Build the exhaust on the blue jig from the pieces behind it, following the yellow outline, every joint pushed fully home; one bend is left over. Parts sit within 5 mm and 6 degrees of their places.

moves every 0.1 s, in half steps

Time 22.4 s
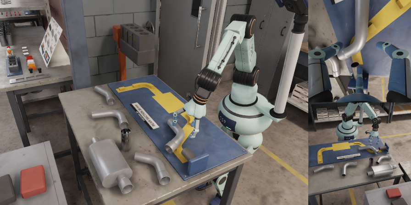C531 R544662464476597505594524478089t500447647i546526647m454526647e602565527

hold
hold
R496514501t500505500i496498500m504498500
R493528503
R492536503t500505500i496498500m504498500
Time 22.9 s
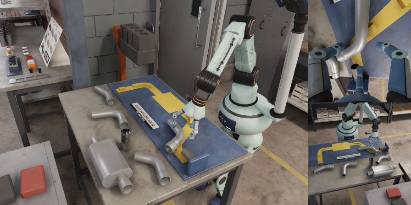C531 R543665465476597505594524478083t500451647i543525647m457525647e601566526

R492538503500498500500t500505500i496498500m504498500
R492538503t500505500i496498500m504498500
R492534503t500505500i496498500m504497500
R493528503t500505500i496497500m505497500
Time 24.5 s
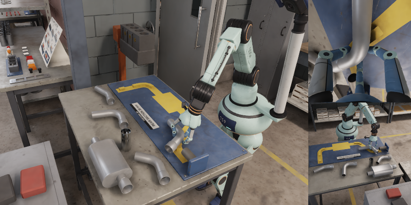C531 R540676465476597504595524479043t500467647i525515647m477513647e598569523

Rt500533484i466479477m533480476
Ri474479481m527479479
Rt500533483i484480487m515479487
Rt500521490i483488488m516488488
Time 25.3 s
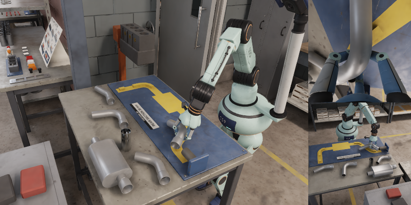C531 R540676465476597504595524479000t500491641i506500639m496501639e598569523

Rt500520489i475488482m526488481
Rt500517490i480491487m520490486
Rt500505496i492496495m507496495
Rt500498499i501500498m499500498
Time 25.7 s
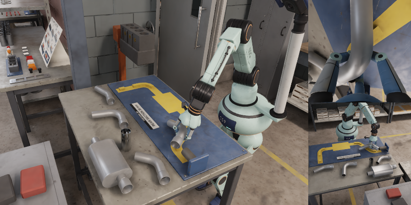C531 R540676465476597504595524479000t500490643i506501642m496502641e598569523

Rt500496499i502501498m498501498
Rt500495499i504502499m496502499
Rt500480501i518512504m481512504
Rt500470502i530520505m468519505
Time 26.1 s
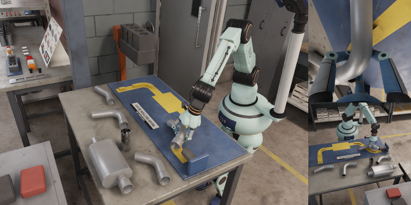C531 R540676465476597504595524479015t500480643i513505642m489506641e598569523

Rt500471502i532521504m467520504
Rt500481501i514510502m473515501
Rt500499501i499500501m496502501
Rt500508501m508495501
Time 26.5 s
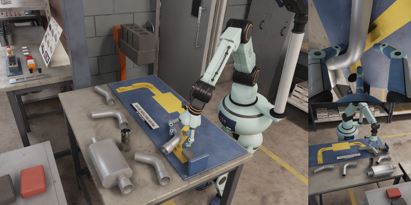C531 R540676465476597504595524479079t500452646i538522646m456526646e598569523

Rt500509501
Rm507496500
Rt500503500
hold
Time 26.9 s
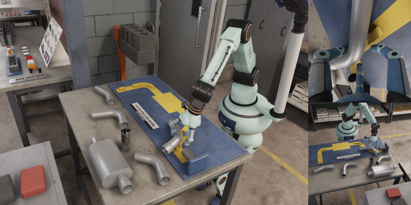C531 R540676465476597504595524479061t500460647i533519647m467519646e598569523

Rt500503500
hold
Rt500503500
hold
R502496500t500496499i505503500m495503500
R506470499t500486499i513507500m487507500
R510444497500498498500t500484499m488507500
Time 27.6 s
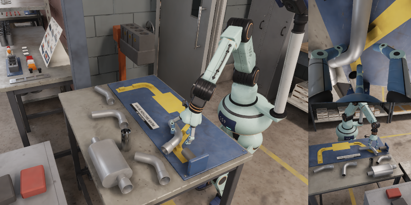C531 R541671465476597504595524479079t500452646i541523647m459523647e599568524

R510432499497496495500t500490500
R504440499495494495500t500498500i503502500
R498468500497494495500
R494498499
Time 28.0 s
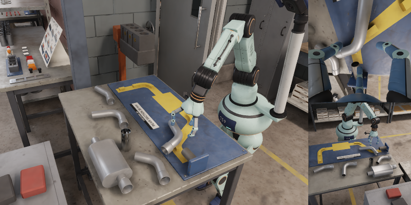C531 R542662465479598501596521482090t500447646i546526647m454526646e601564529

R494508499
R498504500
hold
hold
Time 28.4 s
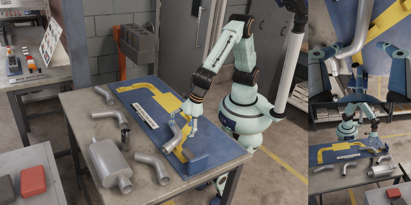C531 R541662465479598501596521482090t500447646i546526647m454526646e601565528

R498514500t500506500i496498500m505497500
R494528499
R492536501t500505500i496498500
R492538501t500505500i496498500m504497500
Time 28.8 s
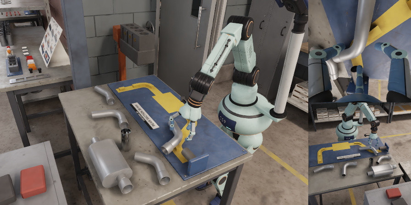C531 R540669465479598501596521482079t500453646i542524647m459524646e599567527

R492536501t500505500i496498500m504498500
R494532501t500505500i496497500m504498500
R494526499500500500500t500505500i496497500m504498500
R496520499t500504500i496497500m504498500
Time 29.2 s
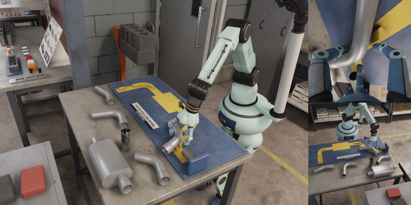C531 R539675465479598501596520482068t500459646i537521647m464521646e597569524

R498510500t500504500i495498500m504498500
Rt500504500i495498500m504498500
Rt500504500i495498500m504497500
Rt500504500i495497500m504497500
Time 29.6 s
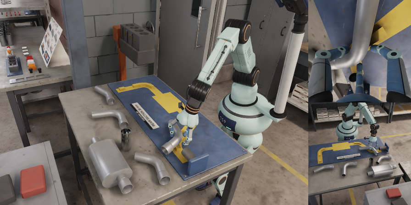C531 R539676465479598501596521482057t500464646i532519647m468518647e596570524

Rt500504500i495497500m504498500
Rt500504500i495497500m504498500
Rt500499500i495497500m504498500
Ri495497500m504498500
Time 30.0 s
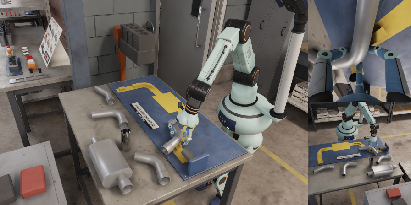C531 R539676465479598501596521482049t500466647i527516647m472516646e596570524

Ri495497500m504498500
Ri495497500m504498500
Ri499499499m504498500
Rm504498500
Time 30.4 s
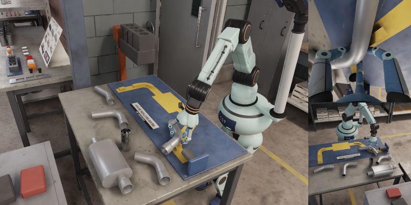C531 R539676465479598501596521482043t500464647i522513647m477514646e596570524

Rm504497500
Rm504497500
Rt500501500i499499500m501499500
Rt500513497i486491494m514492493
Rt500524491i473484484m526485483
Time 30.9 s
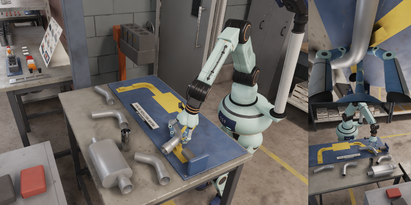C531 R539676465479598501596521482038t500465647i521513646m481512646e596570524

Rt500531486i468480477m532480475
Rt500532485i477481483m525480480
Rt500535484i486481489m513479488
R498496502t500533485i487481489m511479489
